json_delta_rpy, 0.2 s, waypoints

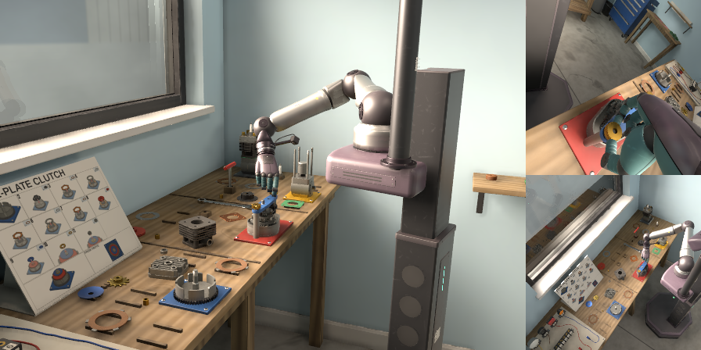R 411 17 100, 0 0 -100, -65 76 0, 11, tips 17 29 106, 19 65 108, 6 45 63, -11 43 56, -22 41 51. Base. Camera -512 1399 618, 55 -79 -26, -82 -57 1

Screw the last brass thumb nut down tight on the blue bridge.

{"arm": {"position": {"x": 0.6, "y": -2.7, "z": -0.5}, "rotation": {"roll": 0.6, "pitch": -0.3, "yaw": -30.0}, "grip": 0.00, "thumb": {"thumb_x": 2.5, "thumb_y": 10.0, "thumb_z": -4.2}, "index": {"index_x": 1.6, "index_y": -12.3, "index_z": -5.3}, "middle": {"middle_x": 0.0, "middle_y": 0.0, "middle_z": -0.1}, "ring": {"ring_x": 0.2, "ring_y": -0.5, "ring_z": 0.1}, "little": {"little_x": 0.6, "little_y": -0.5, "little_z": 0.6}}, "base": {"forward": -0.1, "left": 0.0, "turn_left": 0.0}}
